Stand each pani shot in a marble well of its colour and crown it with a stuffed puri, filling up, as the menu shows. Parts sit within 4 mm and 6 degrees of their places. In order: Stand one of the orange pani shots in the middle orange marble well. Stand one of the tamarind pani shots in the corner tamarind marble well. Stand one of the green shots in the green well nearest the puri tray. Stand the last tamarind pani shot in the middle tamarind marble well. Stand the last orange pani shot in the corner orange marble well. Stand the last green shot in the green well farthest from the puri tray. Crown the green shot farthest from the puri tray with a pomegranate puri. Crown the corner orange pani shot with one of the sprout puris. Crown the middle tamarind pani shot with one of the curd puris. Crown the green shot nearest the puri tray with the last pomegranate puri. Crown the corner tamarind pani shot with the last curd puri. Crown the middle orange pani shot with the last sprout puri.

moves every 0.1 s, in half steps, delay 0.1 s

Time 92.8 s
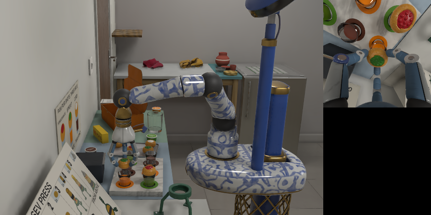C517 R466652576500600501503501400046t500469647i527516646m473516647e546576587

hold
hold
R500508500
R500520500
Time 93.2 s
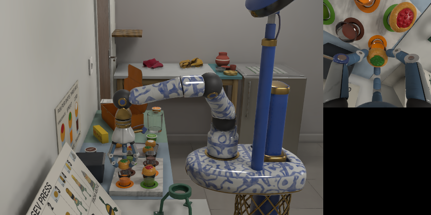C517 R465652576500600500503500400046t500469647i527516646m473516647e545577586

R501524502
R501524502t500503499i499498500m502498499
R500520500
R500516500
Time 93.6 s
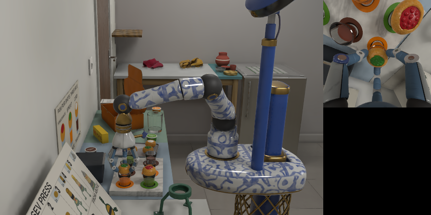C517 R466658576500600500503500400046t500470646i527516646m473515646e545578586

hold
hold
hold
Rt500501500
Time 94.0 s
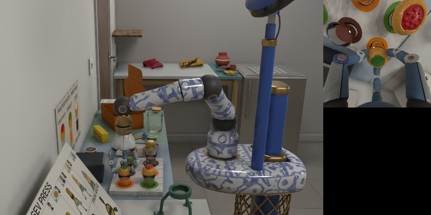C517 R466659576500600500503500400046t500470646i528516647m473515646e545578585

Ri499500500m501500500
Rt500499500i500501500m499500500
Rt500499500i501501500m499501500
Rt500498500i502501500m498501500
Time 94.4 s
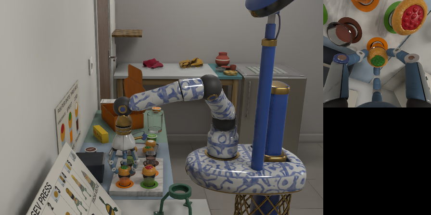C517 R466659576500600500503500400047t500469646i528516647m472515646e545578585

Rt500497500i502501500m498502500
Rt500496500i503502500m497502500
Rt500496500
Rt500497500m498502500
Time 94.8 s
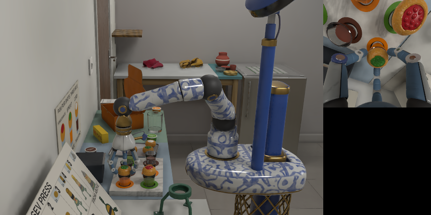C517 R466659576500600500503500400054t500466646i531518647m469517646e545578585

hold
Rt500499500
hold
hold
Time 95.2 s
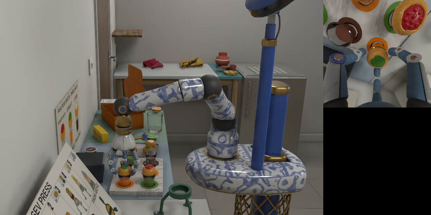C517 R466659576500600500503500400058t500463646i532519647m468518646e545578585

R498482501t500496500i503502500m497502500
R498462507
R494454536m497502500e500482516
R489458567e494478524
